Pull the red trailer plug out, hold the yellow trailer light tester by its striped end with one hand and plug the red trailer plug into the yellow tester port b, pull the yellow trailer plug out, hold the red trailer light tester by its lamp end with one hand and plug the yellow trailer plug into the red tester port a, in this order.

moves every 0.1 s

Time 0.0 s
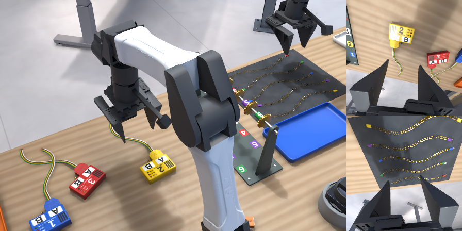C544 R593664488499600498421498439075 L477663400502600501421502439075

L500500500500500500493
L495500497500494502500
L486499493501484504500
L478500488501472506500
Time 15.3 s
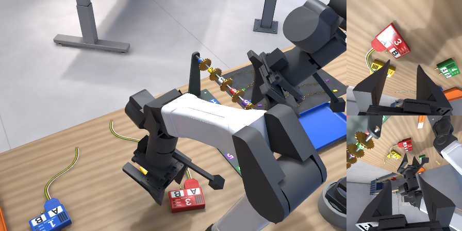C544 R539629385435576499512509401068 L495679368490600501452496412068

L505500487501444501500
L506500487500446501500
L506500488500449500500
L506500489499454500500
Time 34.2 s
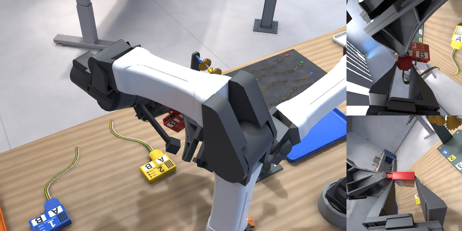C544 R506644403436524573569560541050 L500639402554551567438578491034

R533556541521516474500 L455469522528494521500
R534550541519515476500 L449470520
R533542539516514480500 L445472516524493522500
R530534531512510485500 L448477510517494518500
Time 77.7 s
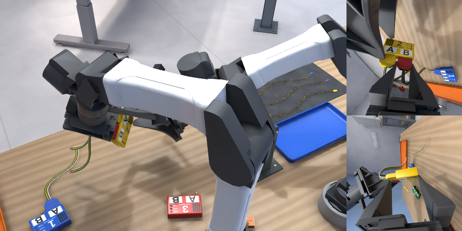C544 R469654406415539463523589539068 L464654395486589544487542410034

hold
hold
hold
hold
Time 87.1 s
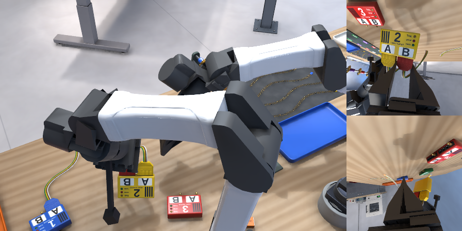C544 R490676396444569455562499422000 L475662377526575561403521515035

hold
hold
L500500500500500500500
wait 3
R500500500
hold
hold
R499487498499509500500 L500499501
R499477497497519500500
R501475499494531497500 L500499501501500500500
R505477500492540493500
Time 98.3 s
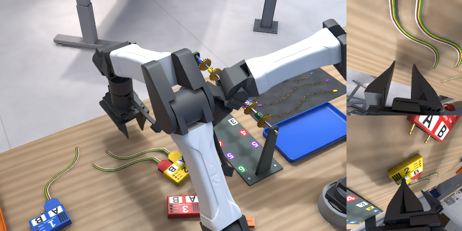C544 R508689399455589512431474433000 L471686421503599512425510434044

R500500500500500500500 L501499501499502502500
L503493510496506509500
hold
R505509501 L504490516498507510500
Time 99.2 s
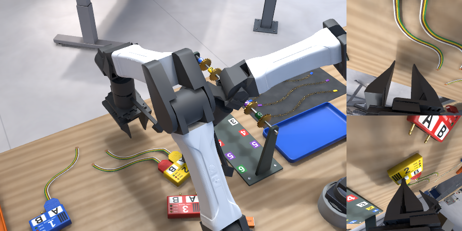C544 R505686399451586512431470434000 L473687422504599512424511436044

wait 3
R508510500501499496500
R503504500501499498500
R501501500500500500500
R500500500
hold
hold
R498480499500500503540 L500501498500500498524
R496462499499499505540 L501500498501501498500
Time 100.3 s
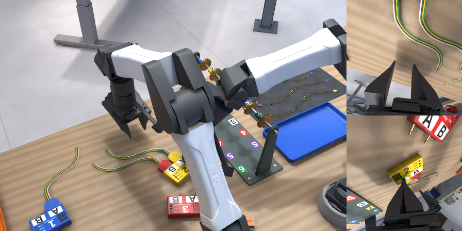C544 R504685399450586511431469435004 L473687422504599512424511436053

R500451502499499505540 L502493495505508499500
R505444505499498505522 L504485491509516499500
R500433505498496511500 L509479483513527499500
R491421504496494518500 L512470478518535499500
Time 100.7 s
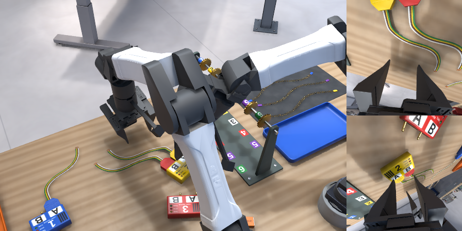C544 R504679400449585511432467435048 L475687419507599512419513443068

R486408505494491525500 L514466477522542500500
R486399509492489528500 L517468476524546501500
R492396513491487528500 L521474475525548501500
R501397517491484526500 L525481474525549502500
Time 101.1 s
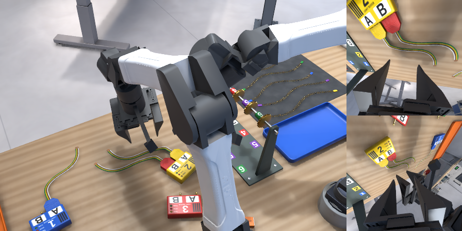C544 R502656402433574503444452433048 L480679410515596523405520477068

R513399524490480522500 L527485474526549503500
R526406530490476518500 L528488475528549504500
R535429536488475512500 L528490476529548505500
R540451536487475508500 L528493477530546506500
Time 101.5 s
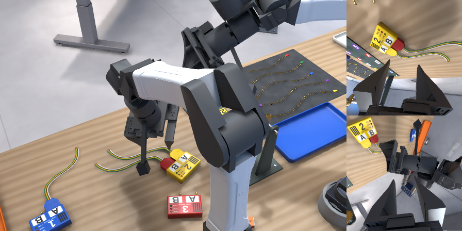C544 R504633413421560487463437432048 L489677399526591532404520520068

R538465528488478508500 L527496480529543507500
R533472516489481510500 L525499483528539507500
R526479502492484509500 L521500488526533506500
L517501493523527506500
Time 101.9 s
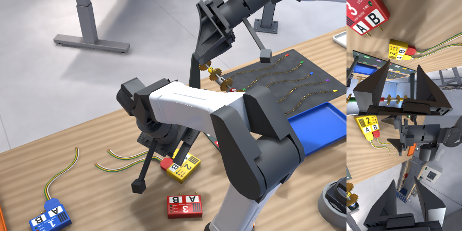C544 R513627423421555471475429434048 L497677391535585540417509555068

L511500498518520504500
hold
hold
hold
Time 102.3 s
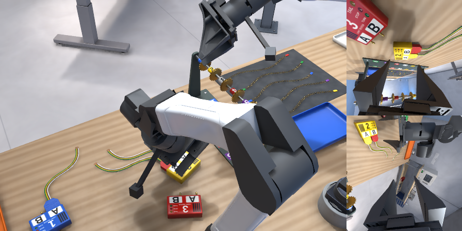C544 R513626422422552466480427435048 L500678389539581543426500567068

hold
hold
L507507504500499496500
L514516506495496492500
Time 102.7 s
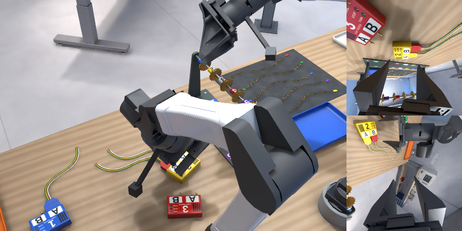C544 R513626422422551465481426435048 L500677390540580544427499568068

L519524509491493488500
L522531510489491486500
L518530509491491488500
L513525507
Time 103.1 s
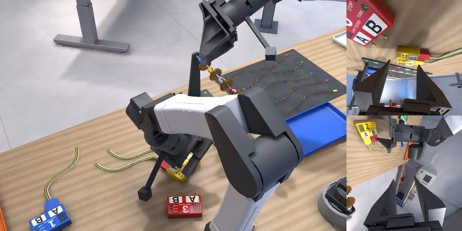C544 R513626422422551465481426435048 L505685391546580537424513564068

L508520504497494495500
L506517503
L505514502
hold
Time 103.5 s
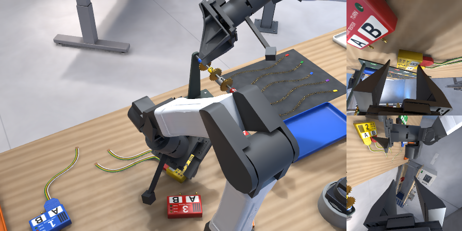C544 R513626422422551465481426435048 L505687392546580539422515561068

hold
hold
hold
R500511488500493501500 L499504501497498496460
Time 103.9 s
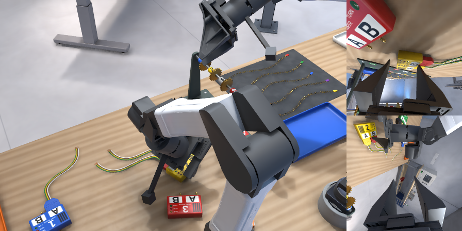C544 R513626422422551465481426435048 L505687392545580539422514561064

R497534480499488498500 L493500504496496494460
R497543476498485497500 L493499502495495493460
R498545476498484497500 L495498501496496494490
R497537480498486497500 L497493501499497497490
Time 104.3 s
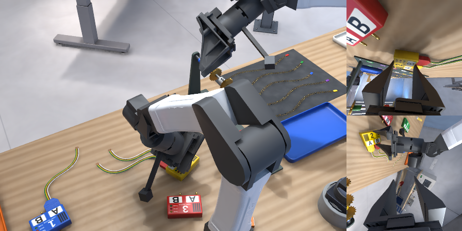C544 R513634418427553458485426434048 L503687394547579540421517559049

R498525486499490499500 L500485502501498498490
L499477503502500499500
R498508493 L497471505504502502500
R498508493 L495470506505506514500
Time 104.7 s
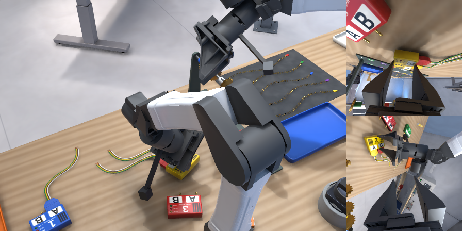C544 R513636416429553454487426434048 L503685394547579539421518559049

L495472505505510527500
L494469504506515540500
L492466506507518548500
L486465505508516552500
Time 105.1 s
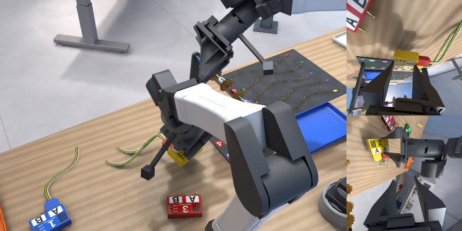C544 R513636416429553454488426433048 L505675396528587540431489572049

L481464504508512554500
L478462505509510555500
L478457506510508556500
L478452507511507556500
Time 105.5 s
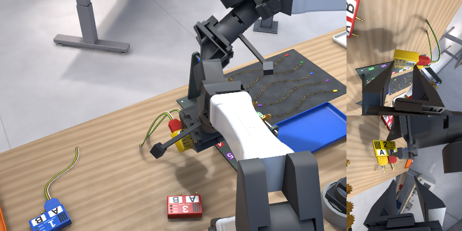C544 R513636416429553454488426433048 L505667397495589546456457579049

L480448508512505556500
L481443507513504556500
L483440506513502556500
L486438504513500554500
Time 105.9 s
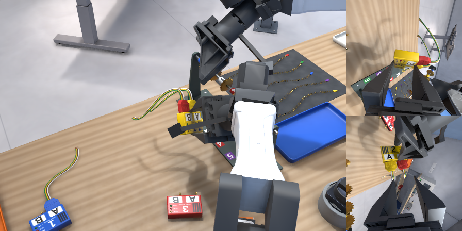C544 R513636416429553454488426433048 L505655399464575556489437577049

L489438502512498552500
L491445502510497546500
L492454501507495540500
L492468500504494530500
